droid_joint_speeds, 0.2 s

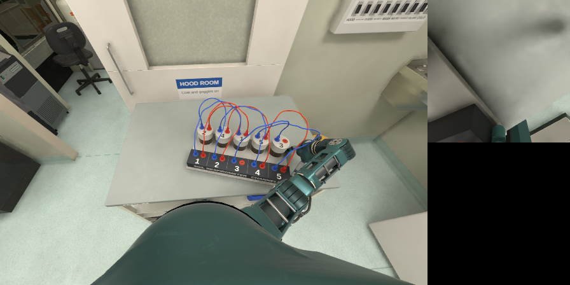R joints 62 45 57 37 -88 109, 394 -462 892, -1 -3 -100, -98 -20 1, 148, tips 0 -84 153, 73 42 152, -79 46 149. Torso joints 685. Base. Head -8 54. Camera 102 -11 1570, 58 -8 -81, -14 -99 0

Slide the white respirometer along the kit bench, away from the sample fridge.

[0.00, 0.01, 0.05, 0.07, -0.19, 0.02, 0.00, 0.000, 0.000, 0.000, 0.000, 0.000, 0.000, 0.031, -0.021, 0.019, 0.000, 0.000, 0.000, 0.00, 0.00, 0.00]
